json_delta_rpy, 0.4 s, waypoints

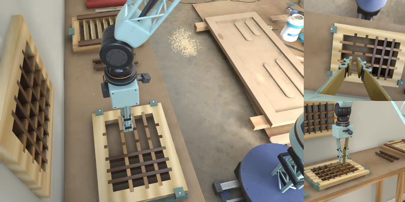R 837 -135 90, 0 1 -100, -1 100 1, 20. Camera 861 376 825, -14 -62 -77, -98 21 1

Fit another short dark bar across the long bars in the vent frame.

{"arm": {"position": {"x": 3.5, "y": -149.9, "z": -0.7}, "rotation": {"roll": -0.4, "pitch": 0.0, "yaw": 0.0}}}
